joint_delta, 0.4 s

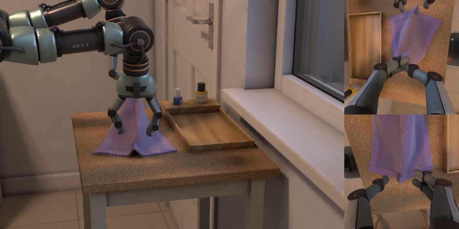R joints 38 -13 55 1 -92 12, 603 -78 69, 0 19 -98, 100 -7 -1, 50, tips 0 -36 145, 12 33 148, -12 30 147. L joints 31 -11 77 6 -96 6, 614 90 134, 19 -28 -94, -98 -3 -19, 0, tips 0 8 140, 12 9 142, -12 -7 142. Torso joints 771. Base. Camera 467 -1374 510, 16 94 -30, 99 -17 0

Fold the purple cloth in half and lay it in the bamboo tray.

R513499408485577509505t500499500i500503499m500505500 L500500501501499500500t500491495i500510493m500507497 B500500500
